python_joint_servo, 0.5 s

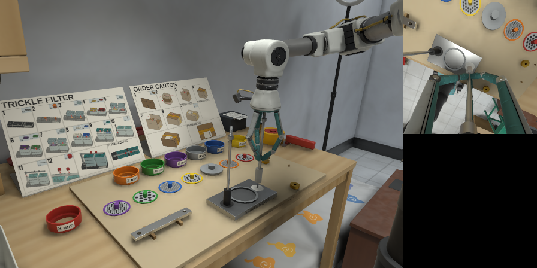R joints 67 61 -83 119 -106 84 -13, 380 -212 953, 0 0 -100, -33 -94 0, 2, tips 0 -9 198, 6 3 198, -6 3 198. Torso joints 484. Base. Camera 116 557 1301, 49 -80 -33, -85 -53 2
arm.servo_j([1.169, 1.066, -1.445, 2.069, -1.855, 1.469, -0.225])
arm.gripper.move(0.002)
arm.move_thumb(0.000, -0.009, 0.198)
arm.move_index(0.006, 0.003, 0.198)
arm.move_middle(-0.006, 0.003, 0.198)
torso.move(0.484)
base.move(0.000, 0.000, 0.000)

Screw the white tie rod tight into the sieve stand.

arm.servo_j([1.157, 1.063, -1.450, 2.059, -1.865, 1.455, -0.230])
arm.gripper.move(0.007)
arm.move_thumb(0.000, 0.003, 0.194)
arm.move_index(-0.010, -0.009, 0.190)
arm.move_middle(0.010, -0.008, 0.190)
